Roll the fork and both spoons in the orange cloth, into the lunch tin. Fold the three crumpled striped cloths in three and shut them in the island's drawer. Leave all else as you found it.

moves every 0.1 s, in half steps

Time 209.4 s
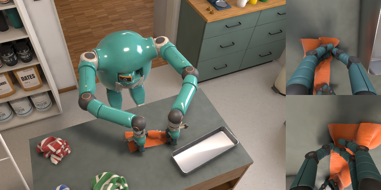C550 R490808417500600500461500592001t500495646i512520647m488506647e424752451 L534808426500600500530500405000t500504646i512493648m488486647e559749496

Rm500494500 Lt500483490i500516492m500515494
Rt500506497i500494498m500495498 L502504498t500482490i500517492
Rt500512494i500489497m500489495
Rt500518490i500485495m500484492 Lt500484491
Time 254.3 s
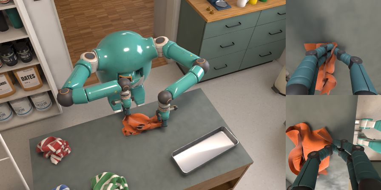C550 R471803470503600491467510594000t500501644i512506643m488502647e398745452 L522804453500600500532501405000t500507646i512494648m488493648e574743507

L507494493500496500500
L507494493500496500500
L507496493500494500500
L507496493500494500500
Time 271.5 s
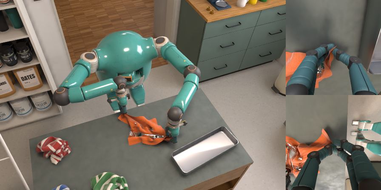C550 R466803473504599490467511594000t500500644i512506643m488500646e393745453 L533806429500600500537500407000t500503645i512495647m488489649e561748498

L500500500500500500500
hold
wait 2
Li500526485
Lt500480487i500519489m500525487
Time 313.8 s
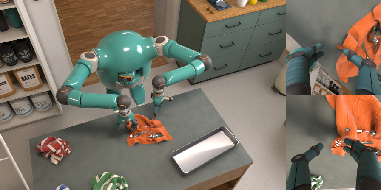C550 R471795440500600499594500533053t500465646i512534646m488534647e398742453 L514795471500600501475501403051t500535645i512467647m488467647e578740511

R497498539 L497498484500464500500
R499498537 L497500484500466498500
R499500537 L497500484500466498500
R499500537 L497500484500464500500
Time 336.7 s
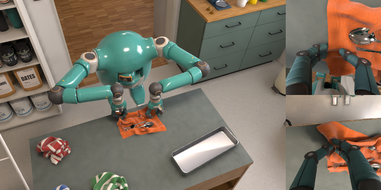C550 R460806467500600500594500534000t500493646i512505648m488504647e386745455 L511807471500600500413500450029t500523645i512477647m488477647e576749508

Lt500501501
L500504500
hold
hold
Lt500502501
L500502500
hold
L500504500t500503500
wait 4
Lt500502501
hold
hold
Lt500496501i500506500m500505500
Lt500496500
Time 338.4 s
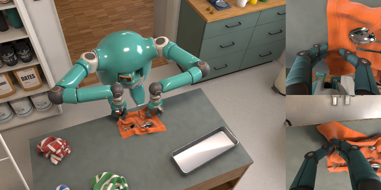C550 R460806467500600500594500534000t500493646i512505648m488504647e386745455 L511807471500600500413500450027t500523646i512480647m488479647e576749508

Lt500495500i500506500m500505500
R500500500 Lt500494500i500506500m500505500
Li500506500m500505500
Lt500494500i500506500m500505500
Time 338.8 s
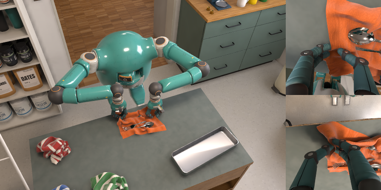C550 R460806467500600500594500534000t500493646i512505648m488504647e386745455 L511807471500600500413500450016t500519646i512486647m488484647e576749508

Lt500494500i500506500m500505500
Lt500494499i500506499m500505500
Lt500494500i500506500m500505500
Lt500494500i500506500m500505500
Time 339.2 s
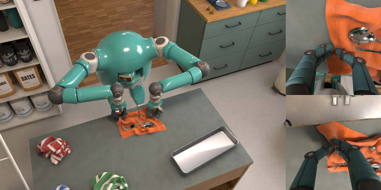C550 R460806467500600500594500534000t500493646i512505648m488504647e386745455 L511807471500600500413500450004t500513646i512493647m488490647e576749508

Lt500495500i500505500m500505500
Lt500500499i500506500m500505500
Lm500505500
Lm500506500
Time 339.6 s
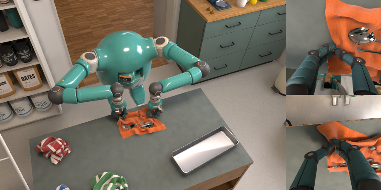C550 R460806467500600500594500534000t500493646i512505648m488504647e386745455 L511807471500600500413500450000t500512645i512499647m488495647e576749508

Li500502499m500503499
Lt500494498i500505497m500504497
Lm500502498
hold
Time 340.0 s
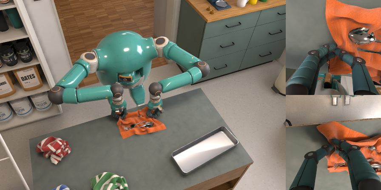C550 R460806467500600500594500534000t500493646i512505648m488504647e386745455 L511808471500600500413500450000t500511645i512500646m488499645e576749507

hold
hold
hold
hold
hold
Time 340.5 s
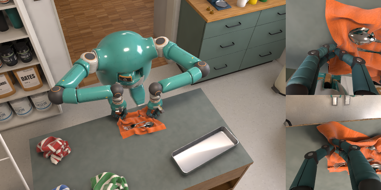C550 R460806467500600500594500534000t500493646i512505648m488504647e386745455 L511808471500600500413500450000t500511645i512500646m488499645e576749507

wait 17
L502502502
L506500501
L511496502
L511496502
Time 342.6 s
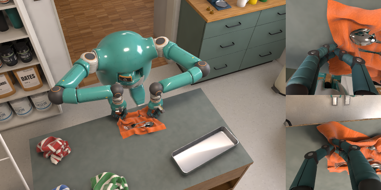C550 R460806467500600500594500534000t500493646i512505648m488504647e386745455 L512807471500600500413501450000t500510645i512500646m488499645e577749508

L511496502
L513498502t500495498i500505498m500502499
L513498502t500494498i500506498
L511500502t500493497i500506497
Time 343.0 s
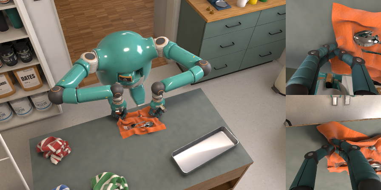C550 R460806467500600500594500534000t500493646i512505648m488504647e386745455 L514807472500600500413501450000t500510644i512500646m488499645e578749510

L510500500t500493497i500507497m500503499
L510500500t500492496i500508496m500504498
L511500502t500491496i500509496
L511500502t500490496m500504498
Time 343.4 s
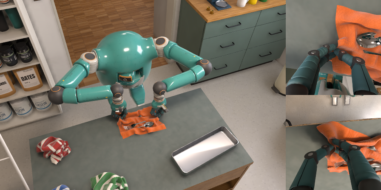C550 R460806467500600500594500534000t500493646i512505648m488504647e386745455 L517807472500600500413501450000t500509644i512500646m488501644e580749511

L513500502m500505498
L513500502t500489495i500510495
L513500502t500488494i500511494m500506497
L511500502t500487494i500512494m500506497
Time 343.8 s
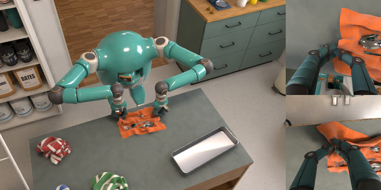C550 R460806467500600500594500534000t500493646i512505648m488504647e386745455 L519807472500600500413501450000t500509644i512500646m488501644e582749513

L511500502m500507497
L513500502t500486493i500513493m500507496
L513500504t500485492m500508496
L513500504t500484492i500514493
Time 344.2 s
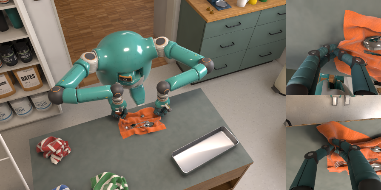C550 R460806467500600500594500534000t500493646i512505648m488504647e386745455 L521807473500600500413501450000t500509644i512500646m488502644e583749515

L513500502t500483491i500515492m500508495
L513500502m500509495
L515500501t500482491
L515500501t500481490i500516491m500509495
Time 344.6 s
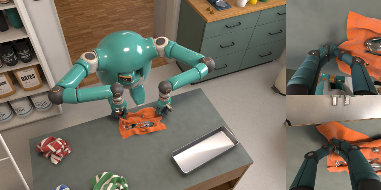C550 R460806467500600500594500534000t500493646i512505648m488504647e386745455 L524807473500600500413500450000t500509644i512501646m488503643e585749516

L515500501t500480489m500510494
L515502503i500517490
L515502503t500479488m500511494
Lt500478488i500518490
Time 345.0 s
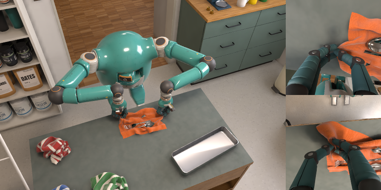C550 R461806467501600500594499534000t500493646i512505648m488505648e386745455 L526807474500600500413500451000t500509644i512502646m488504643e586749518

Lt500477487i500518489m500511493
Lm500512493
Lt500476486i500518489
hold
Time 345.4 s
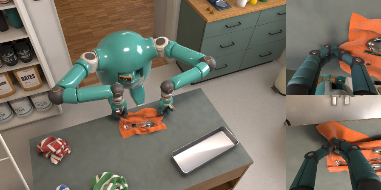C550 R461806467501600500594499534000t500493646i512505648m488505648e386745455 L526807474500600500413500451000t500509644i512502646m488504643e586749518

hold
hold
hold
hold
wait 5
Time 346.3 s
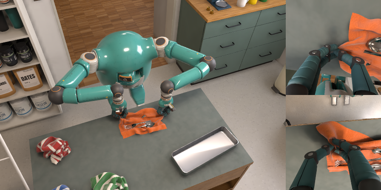C550 R461806467501600500594499534000t500493646i512505648m488505648e386745455 L526807474500600500413500451000t500509644i512502646m488504643e586749518

hold
hold
hold
hold
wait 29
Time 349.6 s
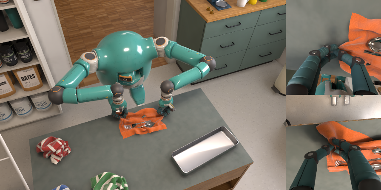C550 R461806467501600500594499534000t500493646i512505648m488505648e386745455 L526807474500600500413500451000t500509644i512502646m488504643e586749518

hold
hold
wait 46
L502502500
L502504500
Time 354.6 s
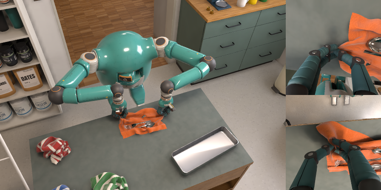C550 R461806467501600500594499534000t500493646i512505648m488505648e386745455 L526807474500600500413500451000t500509644i512502646m488504643e586749518

L500504500
L500506500
hold
L502502500
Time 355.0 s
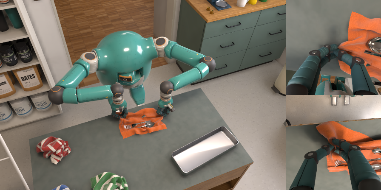C550 R461806467501600500594499534000t500493646i512505648m488505648e386745455 L525807474500600500413500450000t500509644i512502646m488504643e586749518

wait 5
L504502499t500477487i500517489m500511493
L506500499t500487492i500507494m500501497
L508500498t500506499i500485500m500482502
L506498499500498498500t500520501i500474501m500474503
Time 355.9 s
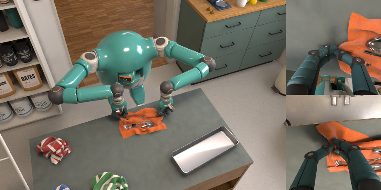C550 R461806467501600500594499534000t500493646i512505648m488505648e386745455 L526807473500600500413500451000t500509643i512500645m488501643e586749518

L502492500500494498500t500523502i500473501
L496482501500490500500i500478501m500479502
L492478500500488500500t500507501i500488500m500488501
L490478500500486500500i500495501
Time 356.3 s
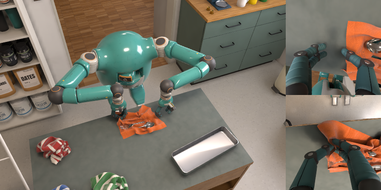C550 R460806467500600500594500534000t500494646i512505648m488504647e386745455 L525804473501600500417501445040t500531645i512472646m488474646e585747518

L488482500500478500500i500499500
L487486498500470500500
L487488498500468500500
L487488498500466500500e491484494
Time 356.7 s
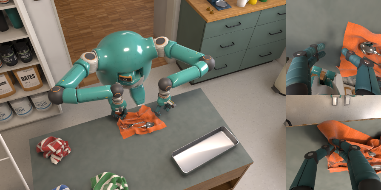C550 R460806467500600500594500534000t500494646i512505648m488504647e386745455 L523801473500600500429500429042t500531646i512471646m488472646e584746516

L485490499500466500500
L484490499500466500500
L482492499500466500500
L482490499500468500500
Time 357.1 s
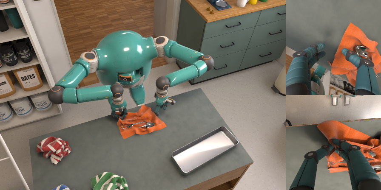C550 R460806467500600500594500534000t500494646i512505648m488504647e386744455 L519798473500600500450500413042t500531646i512471646m488472646e581743514

L480492500500468500500
L479492498500466500500
L477492498500466498500
L475494499500466498500
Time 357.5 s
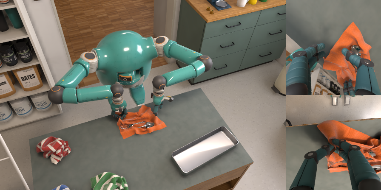C550 R460806467500600500594500534000t500494646i512505648m488504647e386744455 L515797473501600500473500404042t500531646i512471646m488472646e578741511

L473494499500466500500
L473494497498468500500
L473496497498468500500
L471498497500466500500
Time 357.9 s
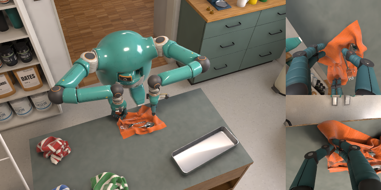C550 R460806467500600500594500534000t500494646i512505648m488504647e386744455 L509795472501600500499500400042t500531646i512471646m488472646e574740508

L469498498500466500500
L471498497500470500500
L481500498500482500500
Le496490499
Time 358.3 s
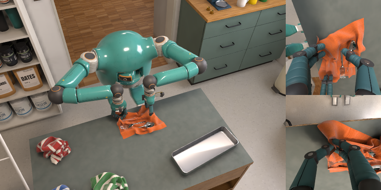C550 R460806467500600500594500534000t500494646i512505648m488504647e386744455 L503795472501600500520500402042t500531646i512471646m488472646e570739505

hold
hold
L500498502500500500500
hold
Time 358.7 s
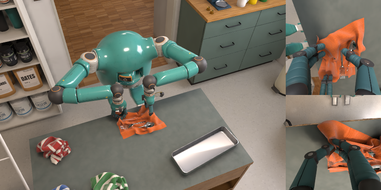C550 R460806467500600500594500534000t500494646i512505648m488504647e386745455 L503795472501600500520500402042t500531646i512471646m488472646e570738505

L502500500
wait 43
Rt500522488 Lt500496500i500503500m500503500
Rt500514492i500487493m500489494 L500500500500498500500t500495500i500505500m500505500
Rt500498497i500504497m500505498 Lt500495500
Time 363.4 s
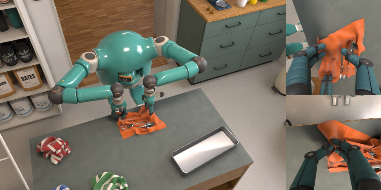C550 R460806467500600500594500534000t500493646i512505648m488504647e386745455 L503795472501600500520500402037t500528646i512473646m488474646e570738505

Rt500485499i500516498m500517499 L502500500500498502500t500497499i500502500m500502500
R498498498t500482500i500518499m500519499 L504500499t500488497i500508498m500508498
Rt500484502i500516501m500517501 L504500499t500495499i500503500m500503500
R498498498t500493501i500508501m500508501 L504500497t500489497i500509498m500509498
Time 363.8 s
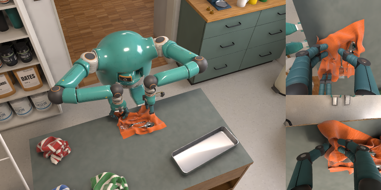C550 R460806466500600500594500534026t500478645i512521646m488521646e386745456 L504795472500600500521500402022t500519644i512480645m488480646e571738505

R498496498 L506500497500498500500t500505502i500497501m500497501
R495490497 L509502496
R493482495m500499500 L513502493500498500500
R491472494 L520504486500496500500
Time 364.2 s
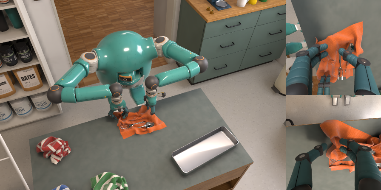C550 R459803466500600500594500534031t500476646i512523647m488524647e384743456 L506795471500600500522500403028t500523646i512478646m488478646e572739506

R488466492 L525504481500496500500
R492470489 L528506478500496500500
R497478486 L528508476
R508492468 L529510472500496500500
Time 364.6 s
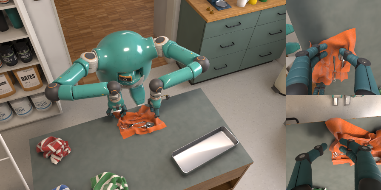C550 R457797464500600500594500534030t500476646i512523647m488523647e382741457 L511797466500600500525500403030t500524646i512477646m488477646e574740508

R520500445 L532512465500496500500
R530506423 L533514459500496500500
R535508408e540510484 L533516459500496500500
R534510414e542506486 L528518466500496500500
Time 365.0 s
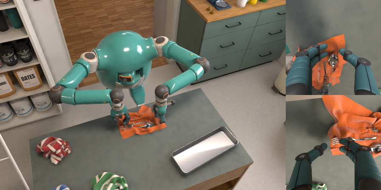C550 R463798448500600501594500534030t500476646i512523647m488523647e389743455 L519800458499600501528501404030t500524646i512477646m488477646e575743508

R529510429 L521518473498496500500
R516512458 L511516484
R507518484 L503518495
R503520495 L500516500
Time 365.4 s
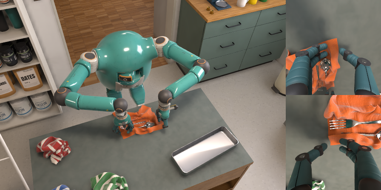C550 R467800438500600500594500534030t500476646i512523647m488523647e394745453 L522803454499600500530500405030t500524646i512477646m488477646e575745507

R502524498 L500516500
R502528500 L500518500
R502530500 L498518500
R500520500500502500500
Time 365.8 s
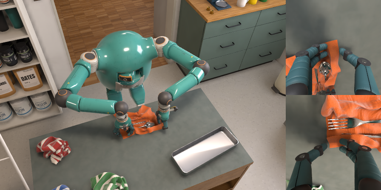C550 R468806437500600500594500534030t500476646i512523647m488523647e394748453 L522807454499600500530500405030t500524646i512477646m488477646e575747507

L500504500
hold
hold
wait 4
R500502500
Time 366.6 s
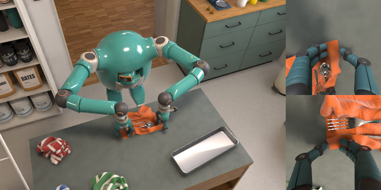C550 R468807437500600500594500533030t500476646i512523647m488523647e394748452 L522808454499600500530500405030t500524646i512477646m488477646e575747507

L500502500
R500504500 L500504500
R500504500
R500504500 L500504500
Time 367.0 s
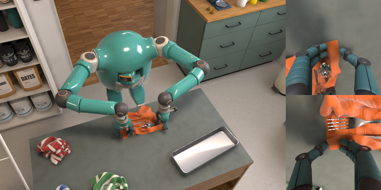C550 R468808438500600500594500533030t500476646i512523646m488523647e394749452 L522808454499600500530500405030t500524646i512477646m488477646e575747507

hold
hold
hold
Ri500500501
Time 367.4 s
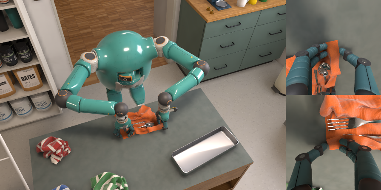C550 R468808438500600500594500533030t500476646i512523646m488523647e394749452 L522808454499600500530500405030t500524646i512477646m488477646e575747507

Lt500501500
Rt500505500i500495500m500495500 Lt500495500i500504500m500505500
Ri500495500
Rt500505500i500495500m500494500 Li500504500
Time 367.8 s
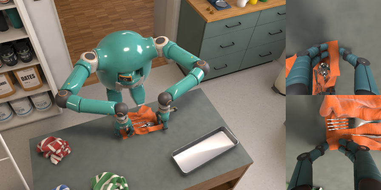C550 R468808438500600500594500533022t500480646i512520647m488519647e394749452 L522808454499600499530500405025t500522646i512480646m488481647e575747507

Rt500505500i500495500m500494500 L498506502t500494499i500504500m500505500
R498504498t500505500i500494500m500494500 L498506502502500500500t500493499i500504500m500505500
Rt500505500m500494500 Li500504500m500505500
Rt500505500i500494500m500498500 L500504502t500494499i500504500m500505500
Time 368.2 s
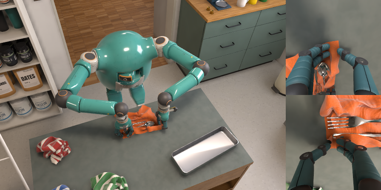C550 R468808438500600500594500533013t500485646i512515647m488516647e394749452 L521808454499600500530500405016t500517646i512484646m488484647e575747507

Rt500505500i500494500 Lt500494500i500504500m500505500
Rt500505500i500494500m500499499 Lt500495500i500504500m500505500
Rt500505500i500494500 Lt500495500i500505500m500501500
Rt500505500i500494499 Lt500495500i500505500
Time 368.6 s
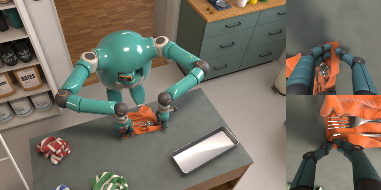C550 R468808437500600500594500533005t500491646i512509647m488516647e394749452 L521808454499600500530501405007t500511646i512489647m488485647e575747507

Rt500505500i500493500 Lt500495500i500505500
Rt500506499i500498499 Lt500495500i500505500
Rt500504499 Lt500494500i500505500
Rt500510495i500491496m500493498 Lt500494499i500505500
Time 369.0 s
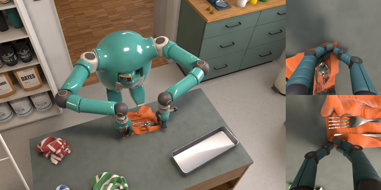C550 R468808437500600500594500533001t500494646i512508647m488515647e394749452 L522808454499600500530500405001t500507646i512494647m488484647e575747507

Rt500517491i500484493m500486495 L500506500t500493499i500505500
Rt500522486i500480490m500482492 Li500505500
Rt500519488m500487494 Lt500494497i500504498m500506498
Rt500515491i500486493m500489495 Lt500486492i500511494m500513495
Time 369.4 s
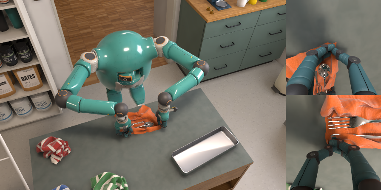C550 R468808437500600500594500533000t500503641i512498643m488507644e394749452 L522808454499600500530500405000t500502645i512497647m488487646e575747507

Rt500513492 L500504500t500479487i500517491m500519493
R500502500 Lt500479487i500517491m500518493
Lm500517493
R500504500 L502504500
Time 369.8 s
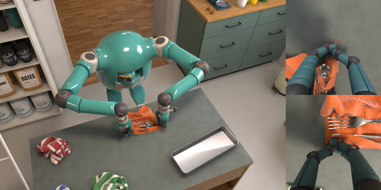C550 R468808437500600500594500533000t500503641i512497643m488507644e394749452 L521808454499600500530500405000t500500644i512500645m488489646e575747507

hold
hold
hold
R500504500 L502506500
